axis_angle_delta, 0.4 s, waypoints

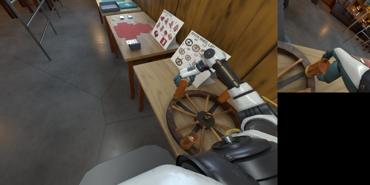R 422 -448 980, 0 -1 -100, 46 89 -1, 47, tips 15 13 124, 24 75 125, 6 75 125, -10 43 56, -22 42 51. Base. Camera 67 -32 1503, 58 -21 -78, -34 -94 0

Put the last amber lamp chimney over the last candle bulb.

position: 0.0 0.0 -1.7; rotation: -0.94 -0.33 -0.10 0.2; gripper: 3.2; thumb: 0.1 1.3 -0.1; index: -0.1 -0.6 -0.1; middle: 0.0 -0.6 -0.2; ring: 0.0 -0.1 0.0; little: 0.0 0.0 0.0
base: 0.0 0.0 0.0
